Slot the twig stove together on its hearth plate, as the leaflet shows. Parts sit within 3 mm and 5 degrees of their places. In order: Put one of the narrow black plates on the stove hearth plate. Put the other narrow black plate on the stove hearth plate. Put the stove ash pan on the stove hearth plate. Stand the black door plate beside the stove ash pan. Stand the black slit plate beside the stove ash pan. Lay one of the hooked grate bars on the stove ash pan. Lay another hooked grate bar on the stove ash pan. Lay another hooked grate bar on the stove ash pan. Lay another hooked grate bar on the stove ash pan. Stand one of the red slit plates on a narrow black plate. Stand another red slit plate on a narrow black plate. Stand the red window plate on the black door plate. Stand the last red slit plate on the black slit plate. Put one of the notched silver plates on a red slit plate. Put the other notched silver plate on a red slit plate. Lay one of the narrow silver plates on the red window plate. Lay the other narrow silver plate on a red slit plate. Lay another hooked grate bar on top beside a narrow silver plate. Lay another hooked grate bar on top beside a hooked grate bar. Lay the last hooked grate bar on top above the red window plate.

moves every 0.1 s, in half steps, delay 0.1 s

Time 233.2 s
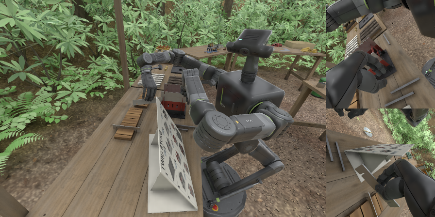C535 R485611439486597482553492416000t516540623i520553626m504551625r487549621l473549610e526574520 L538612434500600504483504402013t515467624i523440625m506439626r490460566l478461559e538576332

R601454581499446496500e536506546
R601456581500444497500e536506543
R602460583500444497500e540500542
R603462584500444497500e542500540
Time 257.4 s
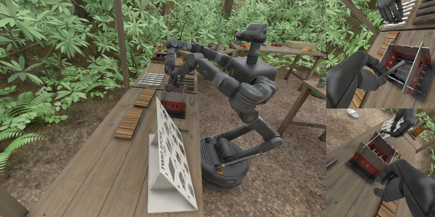C535 R519608528501600501495501400015t515532625i521562626m505561625r488562621l472564609e577575597 L523603466496600502572504431003t515462625i523444626m507444626r490458556l478458551e585575383

L470502571499438501500
R503498500 L470510568499440501500
L472516561501444501500
L479526546501458501500
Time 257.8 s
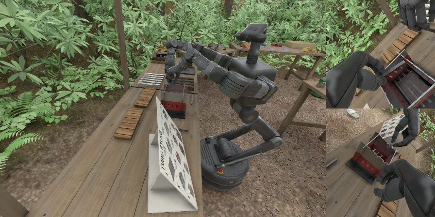C535 R519608528501600501495501400015t515532625i521562626m505561625r488562621l472564609e577574597 L516604480495600500593504464003t515462625i523444626m507444626r490457556l478458551e576568397

L490534528500474500500e481500542
L498528510500488500500e491502519
hold
hold
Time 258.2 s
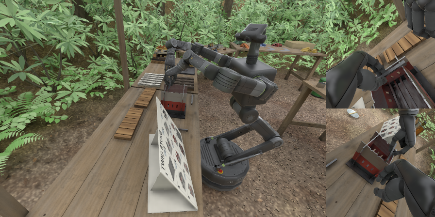C535 R519608529501600500495500400015t515532625i521562626m505561625r488562621l472564609e577575597 L514610485495600499598504480003t515462625i523444626m507444626r490457556l478458551e572567407

hold
L501498499
hold
hold
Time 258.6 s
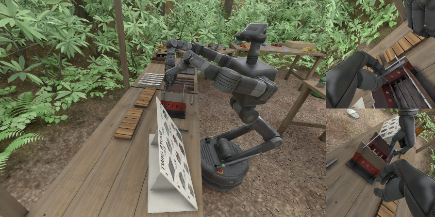C535 R519608528501600500495500400015t515532625i521562626m505561625r488562621l472564609e577575597 L514610485495600499598505480003t515462625i523444626m507444626r490457556l478458551e572567407

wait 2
L503502497
L502508496
L502514496
L501516499
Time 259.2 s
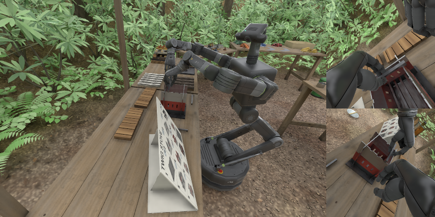C535 R519608528501600500495500400015t515532625i521562626m505561625r488562621l472564609e577575597 L514611485495600499598505480003t515462625i523444626m507444626r490457556l478458551e572567407

L503516500
L503516500
L503510497
hold
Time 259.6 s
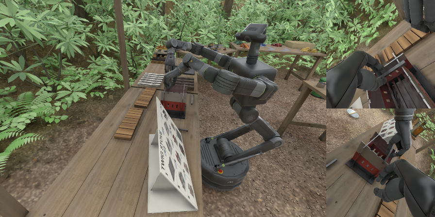C535 R519608528501600500495500400015t515532625i521562626m505561625r488562621l472564609e577575597 L514615485495600499598505480003t515462625i523444626m507444626r490457556l478458551e572569406

hold
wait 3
L501498499t500491497i499504498m499505497
L501500499t499500500i500501500m500501500
Lt500501500i500499500m500499500
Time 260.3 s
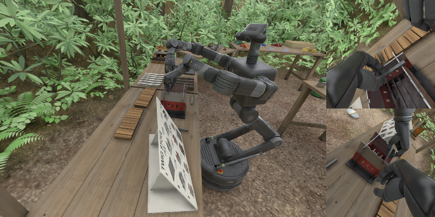C535 R519608528501600500495500400015t515532625i521562626m505561625r488562621l472564609e577575597 L514615484495600499598505480004t515463625i523444625m507444626r490457556l478458551e572569406

Lt500501500i500498500m500498500
Lt500501500i500497500m500498500
L501494499t500502500i500497500m500497500
L503462497t500504500i500497500m500495500r500502503l500502503
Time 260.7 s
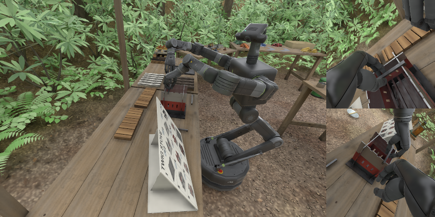C535 R519608528501600500495500400015t515532625i521562626m505561625r488562621l472564609e577575597 L514615484495600499598505480008t514465625i523441626m507442626r490457556l478458551e571569406

L503428492499506501500t500503500r500503504l500501503
L509414471497522500500m500498500r500502506l501502506e521472476
L514428444496542498500l501501504e531490445
L515464424496556496500m500501500l500500503e535516425
